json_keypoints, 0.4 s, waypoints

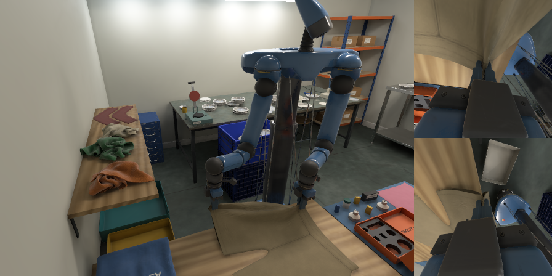R 484 -538 928, -1 0 -100, -96 -27 1, 4. L 455 -100 871, -1 0 -100, -96 -29 1, 9. Base. Camera 1295 -611 1676, -90 5 -44, 6 100 -2
{"right": {"points": [484.9, -537.9, 1047.6, 495.2, -534.9, 927.4, 472.2, -541.3, 927.7]}, "left": {"points": [456.5, -100.5, 990.7, 441.4, -104.6, 870.8, 469.4, -96.2, 870.6]}, "base": [0.0, 0.0, 0.000]}

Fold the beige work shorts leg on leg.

{"right": {"points": [480.5, -537.1, 1050.4, 490.1, -534.7, 930.3, 469.8, -540.3, 930.5]}, "left": {"points": [452.2, -99.4, 992.8, 439.8, -102.8, 872.9, 463.7, -95.7, 872.8]}, "base": [-107.4, 16.7, 0.000]}
